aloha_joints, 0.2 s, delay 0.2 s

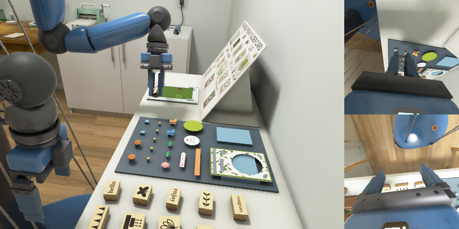R joints 0 -30 130 0 -105 0, 230 -216 869, -9 0 -100, 0 100 0, 94. L joints 7 -7 115 22 -109 -95, 384 174 894, 1 -36 -93, 100 -7 3, 19. Torso joints 741. Base. Camera 461 -508 1226, -3 86 -52, 100 6 4
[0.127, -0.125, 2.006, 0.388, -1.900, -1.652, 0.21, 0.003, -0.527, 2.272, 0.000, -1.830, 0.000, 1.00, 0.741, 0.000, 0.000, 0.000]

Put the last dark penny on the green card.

[0.017, -0.094, 2.066, 0.071, -1.931, -1.639, 0.14, 0.003, -0.526, 2.272, 0.000, -1.831, 0.000, 1.00, 0.741, 0.000, 0.000, 0.000]
